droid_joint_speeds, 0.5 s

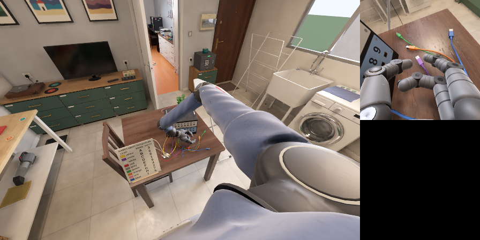R joints 75 29 -131 74 -85 -21 0, 681 -540 800, -16 -72 -68, -87 43 -25, 3, tips 0 -29 169, 15 17 178, -15 -25 119. Torso joints 917. Base. Camera 129 -50 1737, 61 -39 -69, -54 -84 0

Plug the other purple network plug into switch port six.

[-0.01, -0.04, -0.05, -0.04, 0.01, 0.04, -0.05, 0.98, 0.000, 0.000, 0.000, 0.000, 0.000, 0.000, 0.000, 0.000, 0.000, -0.002, 0.000, 0.000, 0.002]
